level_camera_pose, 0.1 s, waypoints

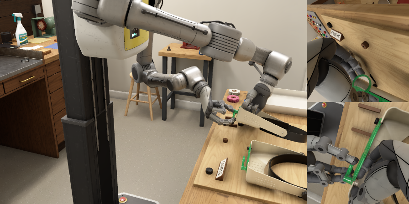R 319 492 1004, -67 36 -64, 8 90 43, 9, tips 17 34 123, 18 70 124, 7 48 73, -11 44 64. L 295 515 1026, 92 25 -32, 39 -39 83, 29, tips 14 -24 134, 25 -70 135, 8 -70 135, -11 -47 60. Base. Camera 1466, 0 40 91, 100 0 0
R580623501433536436508590543009t500500500i500500500m500500500r500500500 L574629507592525468539461583029t500500500i500500500m500500500r500500500 B500500500

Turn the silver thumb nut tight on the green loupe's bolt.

R580623501433536436508590543007t500501500i500499500r500500499 L572628502587523457534535587015t498462487i497523491m499511495 B500499500
